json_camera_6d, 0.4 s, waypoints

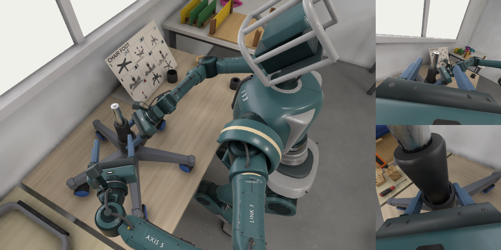R -238 54 902, -76 63 16, -47 -70 53, 71. L -202 47 641, -18 -76 63, 98 -14 12, 78. Base. Camera 955, 0 -61 -79
{"right": {"position": [-0.238, 0.054, 0.902], "rotation": [-0.448, -0.332, -0.830, -0.468, -0.704, 0.534], "gripper": 0.071}, "left": {"position": [-0.202, 0.047, 0.641], "rotation": [0.000, -0.637, -0.771, 0.983, -0.141, 0.117], "gripper": 0.078}, "base": [0.000, 0.000, 0.000]}

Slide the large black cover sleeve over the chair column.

{"right": {"position": [-0.238, 0.060, 0.909], "rotation": [-0.449, -0.332, -0.830, -0.469, -0.703, 0.535], "gripper": 0.062}, "left": {"position": [-0.202, 0.047, 0.641], "rotation": [0.000, -0.636, -0.771, 0.983, -0.141, 0.117], "gripper": 0.078}, "base": [0.000, 0.000, 0.000]}
